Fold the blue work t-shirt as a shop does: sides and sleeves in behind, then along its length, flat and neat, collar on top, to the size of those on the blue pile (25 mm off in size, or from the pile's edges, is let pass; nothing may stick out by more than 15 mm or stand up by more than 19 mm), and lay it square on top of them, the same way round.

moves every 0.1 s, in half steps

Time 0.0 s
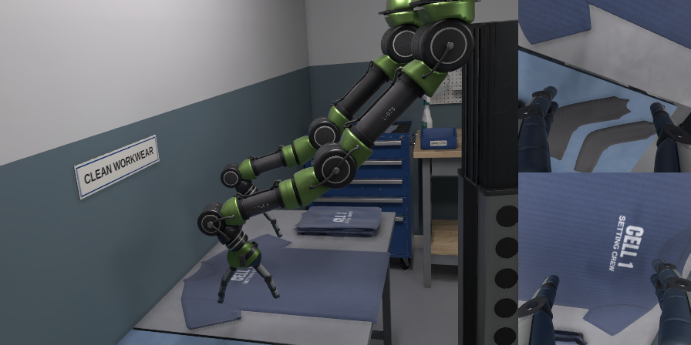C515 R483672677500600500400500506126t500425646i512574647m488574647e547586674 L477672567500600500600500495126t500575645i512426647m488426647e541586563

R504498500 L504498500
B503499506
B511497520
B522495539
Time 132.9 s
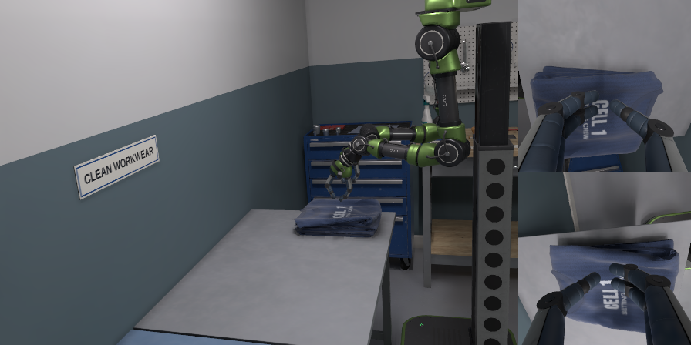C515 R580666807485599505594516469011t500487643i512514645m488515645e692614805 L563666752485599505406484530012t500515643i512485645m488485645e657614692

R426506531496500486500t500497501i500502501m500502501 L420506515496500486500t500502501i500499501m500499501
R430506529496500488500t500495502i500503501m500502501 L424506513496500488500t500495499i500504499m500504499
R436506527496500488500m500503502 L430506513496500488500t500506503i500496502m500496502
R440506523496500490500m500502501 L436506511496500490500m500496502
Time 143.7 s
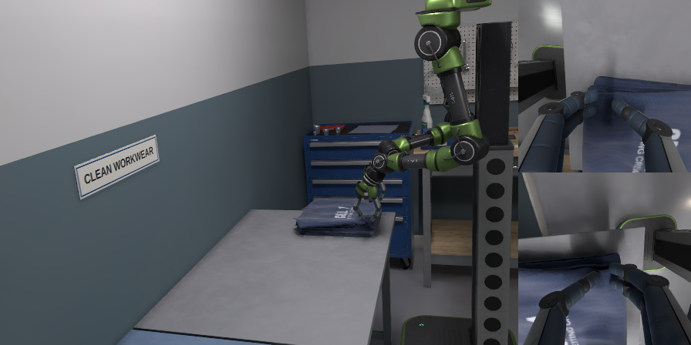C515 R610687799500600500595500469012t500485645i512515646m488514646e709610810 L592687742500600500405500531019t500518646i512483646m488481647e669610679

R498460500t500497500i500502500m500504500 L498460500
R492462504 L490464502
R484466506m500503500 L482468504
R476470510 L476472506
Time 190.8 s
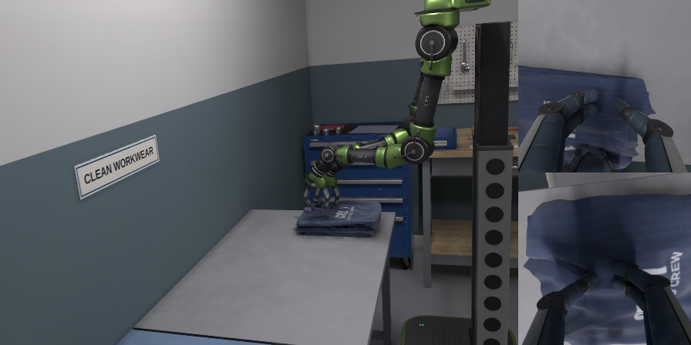C515 R559688795500600500595500469018t500482646i512517647m488517647e659612801 L544679758500600500405500531019t500518645i512483646m488482647e634613708

R502452500
R502452504
R504456508t500501500
R506462510i500499500
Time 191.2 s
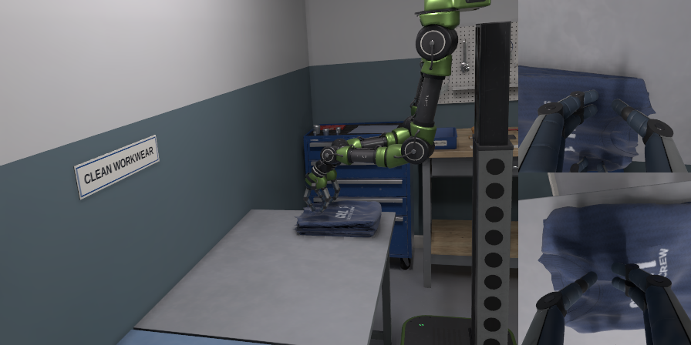C515 R559681796500600500595500469019t500481646i512518647m488517647e661612801 L544679757500600500405500531019t500518645i512483646m488482647e634613708

R506468510
hold
R504488504
hold
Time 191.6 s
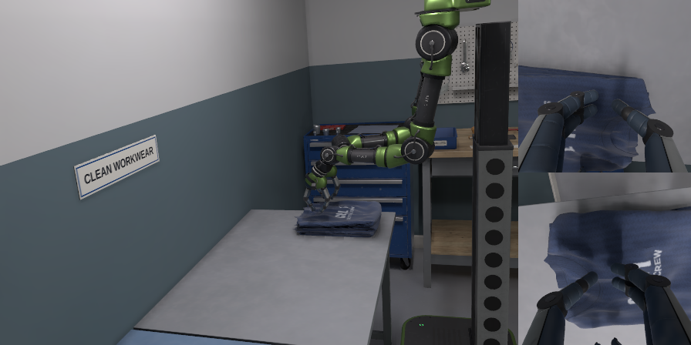C515 R560678797500600500595500469018t500482646i512517646m488517647e662613802 L544679758500600500405500531019t500518645i512483646m488482647e634613708

hold
hold
R496500506500502500500
R490502514500504500500
R482504522500508500500
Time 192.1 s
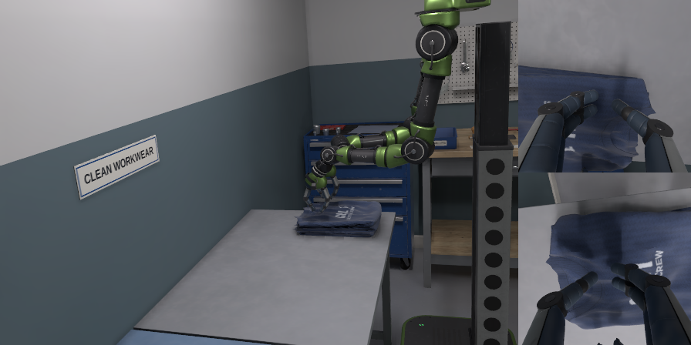C515 R559678798500600500595500468018t500482646i512517646m488517647e661612802 L544679758500600500405500531019t500518645i512483646m488482647e634613708

R478506528500510500500
R474506532500512500500
R472506536500512502500
R470506540500514502500
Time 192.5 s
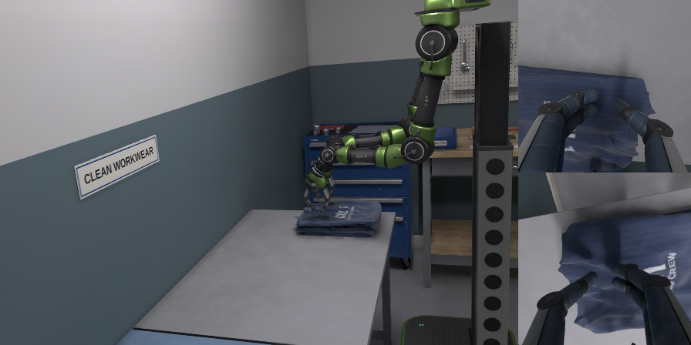C515 R554679803500600500592500462018t500482646i512517646m488517647e657611802 L544679758500600500405500531019t500518645i512483646m488482647e634613708

R468508540500514500500
R470518536500512500500
R474530530
R480540520
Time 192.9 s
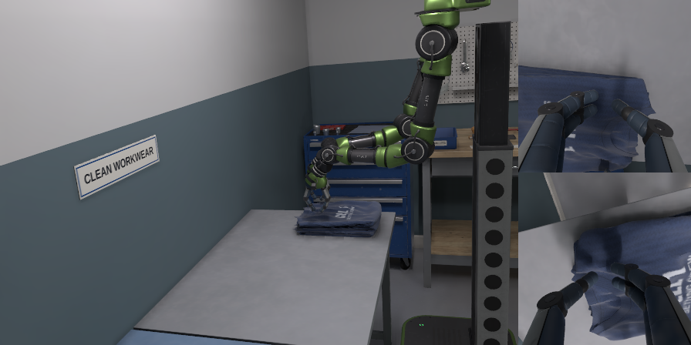C515 R549683809500600499590499456018t500482646i512517646m488517647e650609803 L544679758500600500405500531019t500518645i512483646m488482647e634613708

R484542512
R492542502
R496540496
R500536494
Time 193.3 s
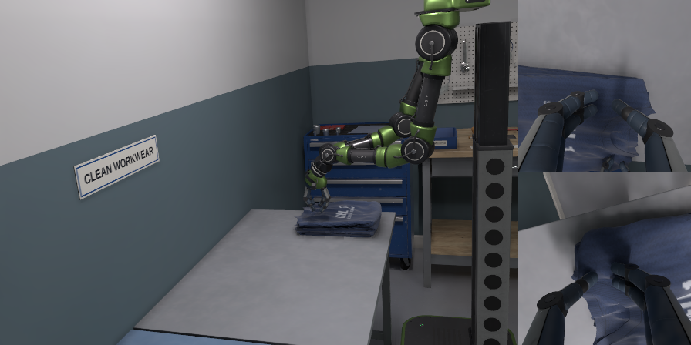C515 R547690809500600500590499456018t500482646i512517646m488517647e646608803 L544679758500600500405500531019t500518645i512483646m488482647e634613707

R500530494
R500520496
hold
hold
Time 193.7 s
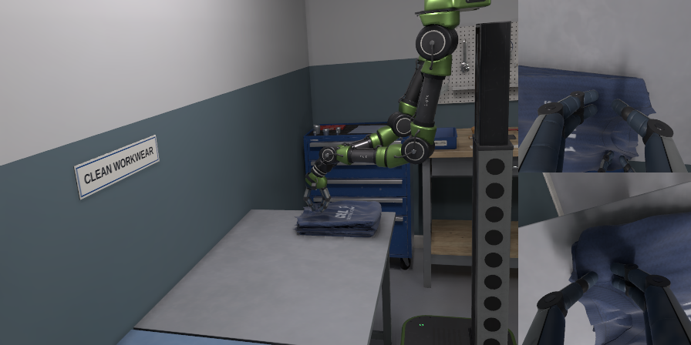C515 R547692809500600500590500456017t500482646i512516646m488517647e644607803 L544679758500600500405500531019t500518645i512483646m488482647e634613708

Rt500499499i500501500
hold
Ri500501501
Ri500501501
hold
Ri500501501
Rt500499501
R504498498
R504490498i500502501
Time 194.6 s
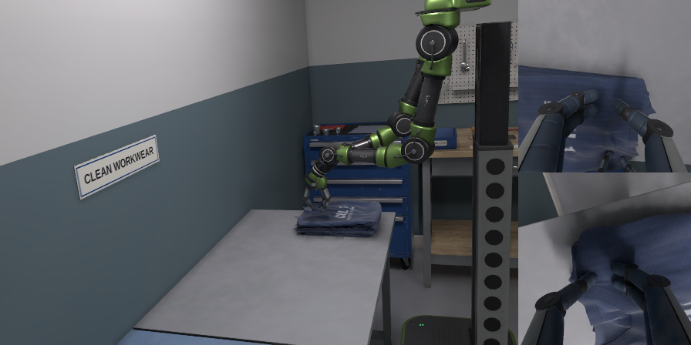C515 R547692809500600500590500456018t500481645i512517646m488517646e644607803 L544679758500600500405500531019t500518645i512483646m488482647e634613708

R504478498
R502464498
R502452500t500501500
R502442500i500499500
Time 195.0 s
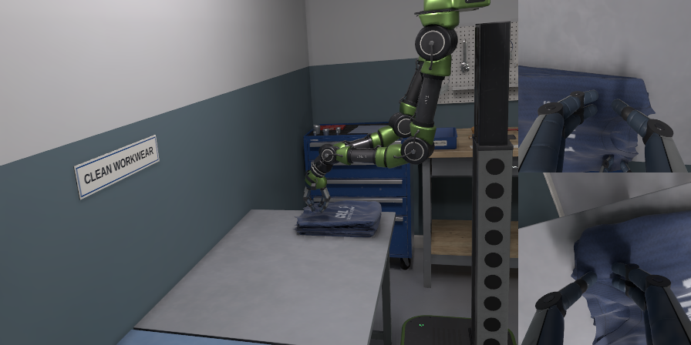C515 R547689809500600500590500456020t500481646i512518647m488517647e646608803 L544679757500600500405500530019t500518645i512483646m488482647e634613707

R514446504502498500500
R530458508500494500500
R546472514500490500500
R554482517500486500500
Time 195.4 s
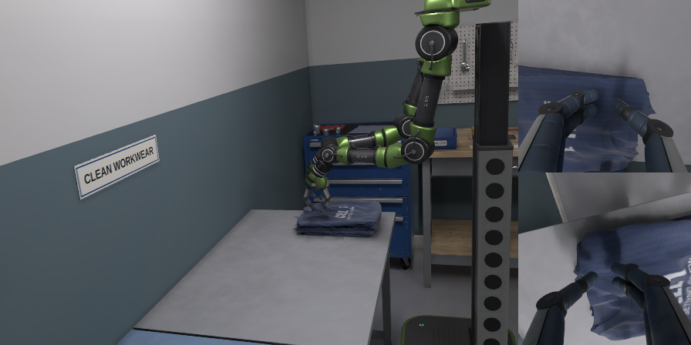C515 R550681810500600500591500458018t500482646i512517647m488517647e652610804 L544679757500600500405500531019t500518645i512483646m488482647e634613707

R556484517500484500500
R554486517500486500500
R550488516500488500500
R542490514500490500500
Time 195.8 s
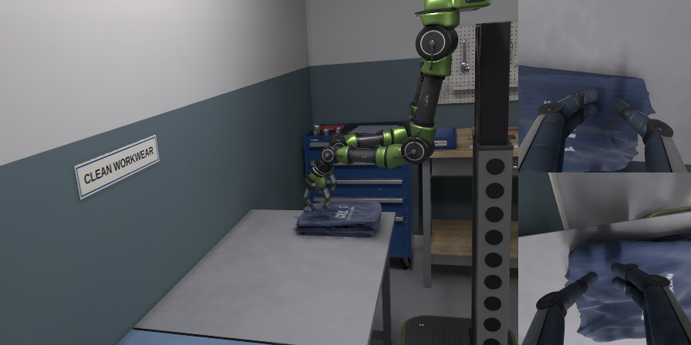C515 R559679813500600500594500466018t500482646i512517647m488517647e661613804 L544679758500600500405500531019t500518645i512483646m488482647e634613708

R532492508500492500500
hold
hold
hold
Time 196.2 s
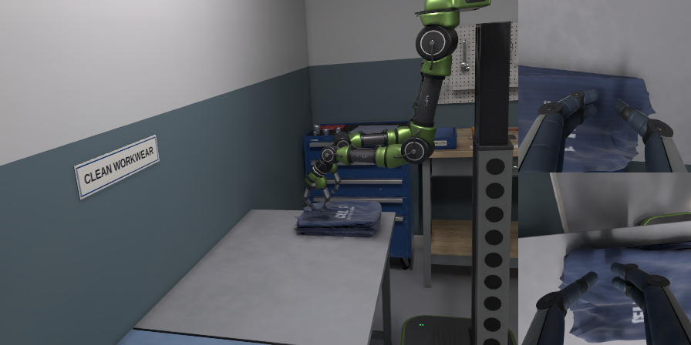C515 R562678814500600500595500469018t500482646i512517647m488517647e665613805 L544679758500600500405500531019t500518645i512483646m488482647e634613708

hold
L492500494
L482502488500496500500
L468504480500492500500
L458506476500490500500
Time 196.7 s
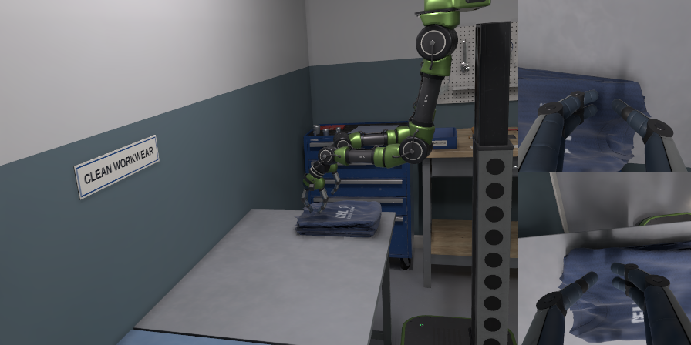C515 R562678814500600500595500469018t500482646i512517647m488517647e665613805 L541679756500600500404500528019t500518645i512483646m488482647e633613708

L448506469500488500500
L442506467500488500500
L438508463500486500500
L438510465500486500500
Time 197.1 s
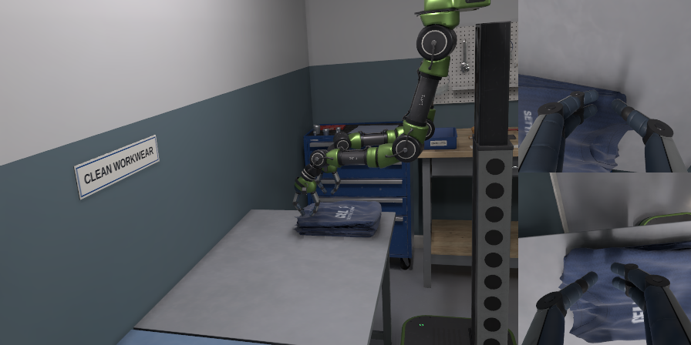C515 R562678814500600500595500469018t500482646i512517647m488517647e665613805 L531681751501600500402501522019t500518645i512483646m488482647e626611710

L442520473500488502500
L450532486
L462544494
L476550502
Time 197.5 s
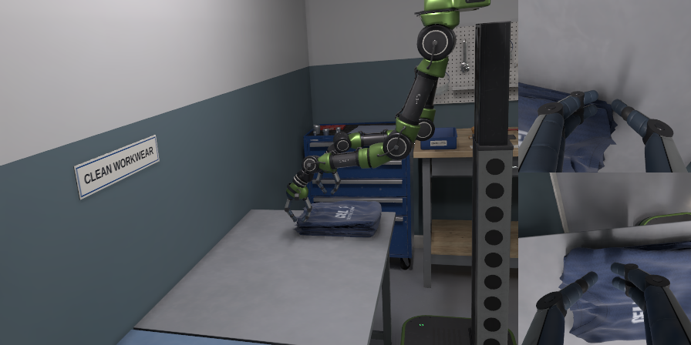C515 R562678814500600500595500469018t500482646i512517647m488517647e665613805 L523686748500600500402500518019t500518645i512483646m488482647e618608712

L488546504
L498540506
L502526506
L504514508
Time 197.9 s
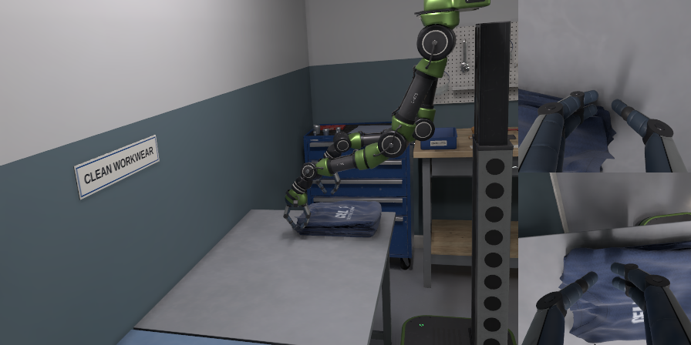C515 R562678814500600500595500469018t500482646i512517647m488517647e666613805 L522692749500600500402500517019t500518645i512483646m488482647e614607714

L506504510
L506500512
L506498514
L506498514
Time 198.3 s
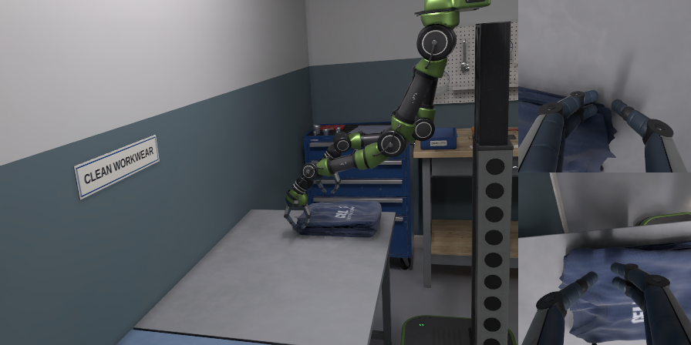C515 R562678814500600500595500469018t500482646i512517647m488517647e666613805 L522693751500600500402500518019t500518645i512483646m488482647e614606714

L508498514
L508498514
L508498512
L506498512
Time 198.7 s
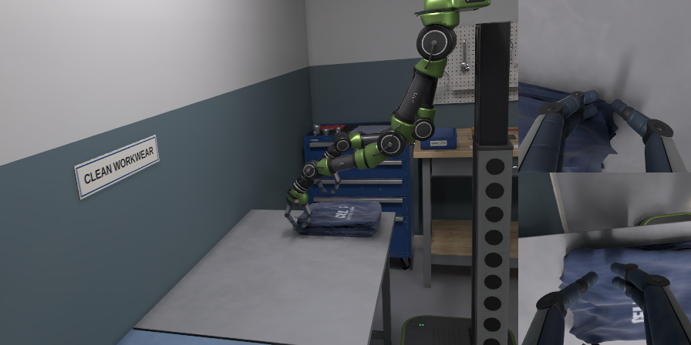C515 R562678814500600500595500469018t500482646i512517647m488517647e666613805 L523693753500600500402500517019t500518645i512483646m488482647e614606715

hold
hold
hold
hold
L498496492
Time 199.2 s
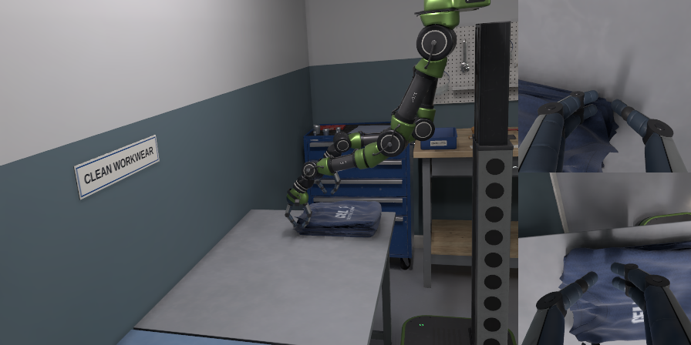C515 R562678814500600500595500469018t500482646i512517647m488517647e666613805 L524693754500600500402500518019t500518645i512483646m488482647e614606716

L496496482
L494494472
L492492468
L496480472
